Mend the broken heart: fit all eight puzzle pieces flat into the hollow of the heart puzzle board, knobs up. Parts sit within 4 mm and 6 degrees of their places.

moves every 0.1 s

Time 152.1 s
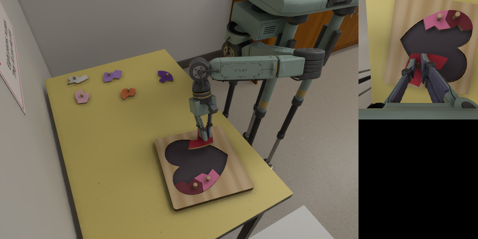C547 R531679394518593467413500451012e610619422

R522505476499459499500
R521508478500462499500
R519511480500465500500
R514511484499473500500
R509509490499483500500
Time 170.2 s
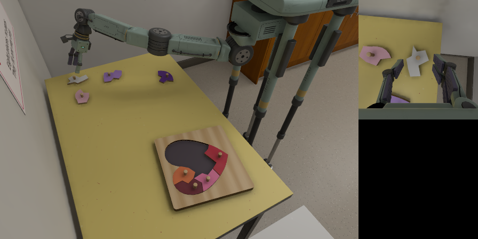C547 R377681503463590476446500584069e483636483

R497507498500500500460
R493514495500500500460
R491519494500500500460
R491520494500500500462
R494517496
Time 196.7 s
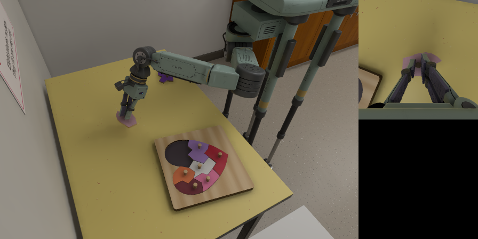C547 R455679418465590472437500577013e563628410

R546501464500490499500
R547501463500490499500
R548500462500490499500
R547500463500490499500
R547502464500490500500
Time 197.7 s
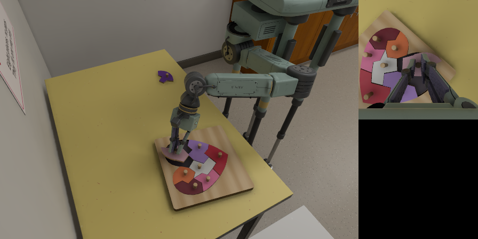C547 R504684380477590463414499551013e607633416

R510506492
hold
R501501500
R500500500
hold
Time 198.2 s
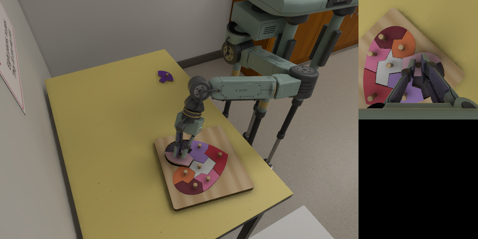C547 R506685378478590462413500550013e609634417

R500500500500499499500
R499500500502499497500
R499500499503499495500
R499501499503498494500
R499502500502499496500
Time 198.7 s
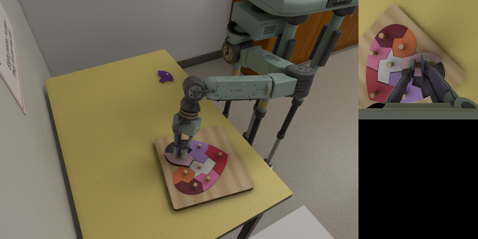C547 R506686378486593465412504548013e604632415

R499503500
R500504500
R500505500
R500505500500499500500
R501504499500498500500
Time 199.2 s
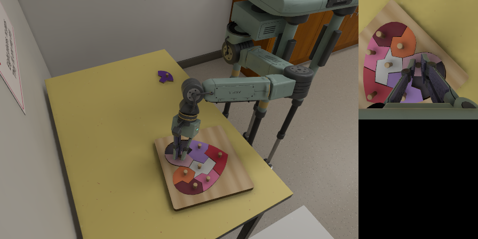C547 R506688378486593466412505547013e603633415

hold
R500502499500499500500
hold
hold
R500501500500500500511
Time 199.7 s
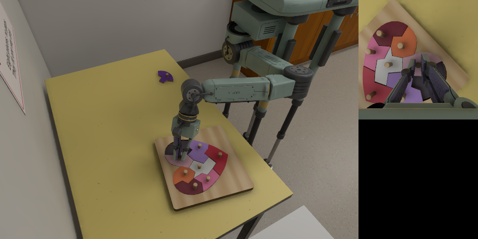C547 R506688378487593465411505546013e603633415

hold
hold
R500500500
R500498500
R500490500
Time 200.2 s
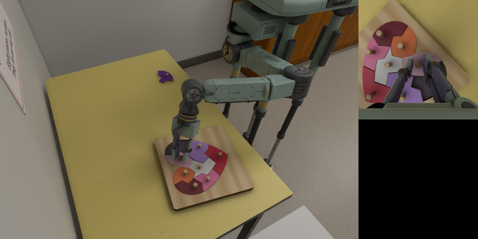C547 R506688378487593465411505546024e603633415

R500480501
R499478507500504500500
R498481515500509500540
R496485529500518500540
R494489541500525501540
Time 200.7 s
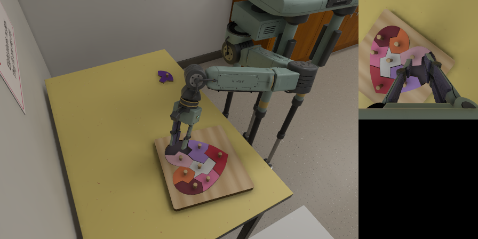C547 R505678387480593468422505563032e606629417

R492494552501532501540
R491499559501536500534
R491501564501538500500e507518499
R491500564501538500500e502520496
R491500564501539500500
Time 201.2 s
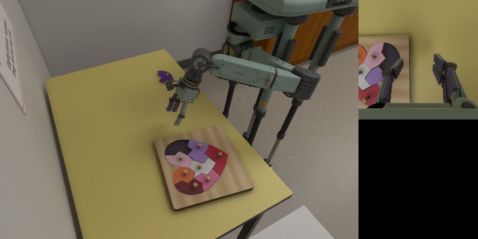C547 R500677420464593488479504598070e610636417

R491501562502538500500
R492501565502539500500
R492500564502538500500
R492500564502539500500
R492501563502538500500
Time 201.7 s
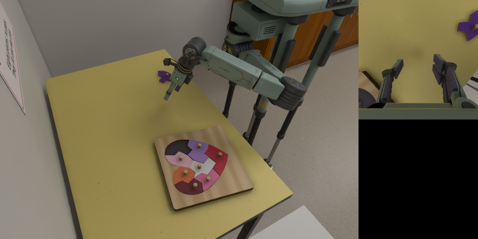C547 R496677455466593517550503586070e599643412

R492501563501538500500
R492500563501538500500
R492500563501538499500
R493501560501537499500
R494503555502533500500
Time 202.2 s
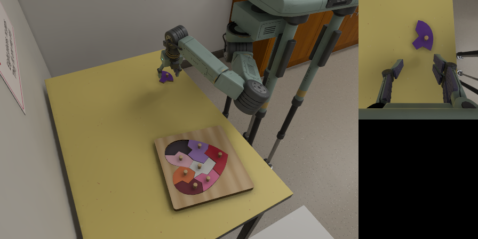C547 R491677489487593535595501532070e566644407

R495505549502529500500
R497507532501520499500
R498508520500512500500
R499507508500505500500
R500505502
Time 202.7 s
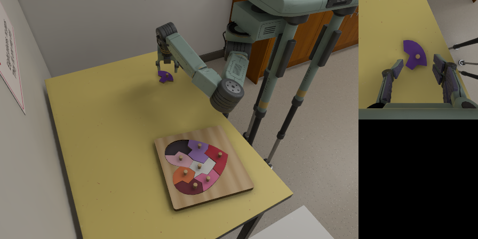C547 R490681502498593538600500505070e546645410

R499503500
hold
hold
hold
R500507505500500500460
R500514509500500500460
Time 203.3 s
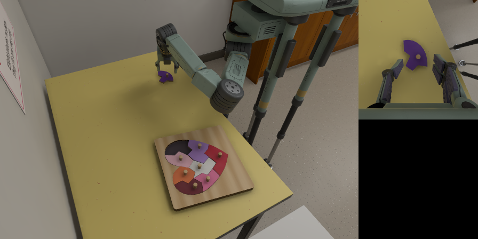C547 R490682503498593538600500505070e545646410

R500519511500500500460
R500519511501500500460
R500516507
R499511503
R500505501
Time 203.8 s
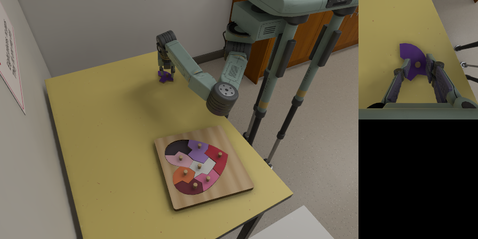C547 R490692508498592539600500505032e542650411

hold
R500500500
hold
R500500500500500500474
hold
hold
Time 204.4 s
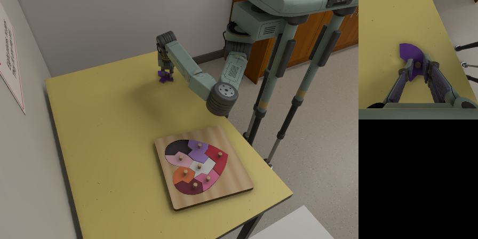C547 R490692508498592539600500505019e542650411

hold
hold
hold
hold
hold
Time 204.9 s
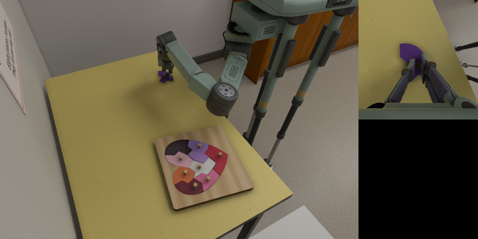C547 R490692508498592538600500505012e542650411

R500498499
R501489494500498500500
R502480486500495500500
R504477473500490500500
R505479462500486500500
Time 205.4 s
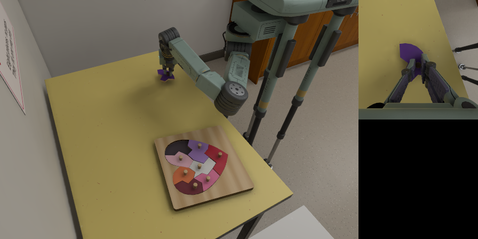C547 R491684499494592538599500516012e549647409

R506483451500482500500
R507487445500480500500
R507493444500480500500
R507498444500479499500
R508500443499478499500
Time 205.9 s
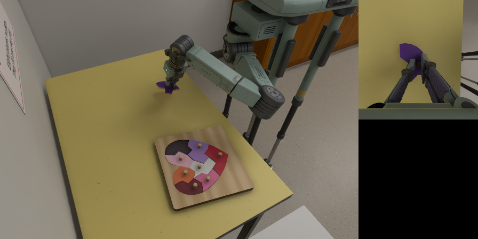C547 R495679469480592534585500552012e581649407

R508501444499479500500
R507501442499479500500
R507500443500479500500
R508500443499479500500
R508500444499479499500
